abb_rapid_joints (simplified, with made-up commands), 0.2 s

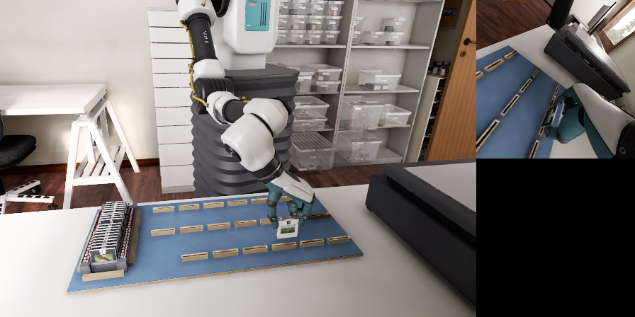R joints 34 5 66 40 -89 -73, 545 -175 72, 0 0 -100, 28 96 0, 27, tips 15 17 124, 15 74 125, 6 44 69, -9 40 62, -21 39 56. Torso joints 388. Base. Camera 999 -535 460, -82 42 -39, 45 89 2
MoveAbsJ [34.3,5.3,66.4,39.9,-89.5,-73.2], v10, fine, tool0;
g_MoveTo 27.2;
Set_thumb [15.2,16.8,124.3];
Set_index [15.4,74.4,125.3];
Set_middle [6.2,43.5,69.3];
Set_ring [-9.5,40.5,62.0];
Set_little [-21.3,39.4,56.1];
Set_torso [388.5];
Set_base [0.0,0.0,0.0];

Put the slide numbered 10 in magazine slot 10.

MoveAbsJ [27.6,8.6,81.2,40.2,-89.2,-58.2], v300, fine, tool0;
g_MoveTo 12.6;
Set_thumb [15.7,21.1,123.7];
Set_index [15.5,69.6,124.9];
Set_middle [6.2,43.5,69.1];
Set_ring [-10.5,41.5,60.9];
Set_little [-21.3,40.3,55.1];
Set_base [-0.1,0.0,0.0];
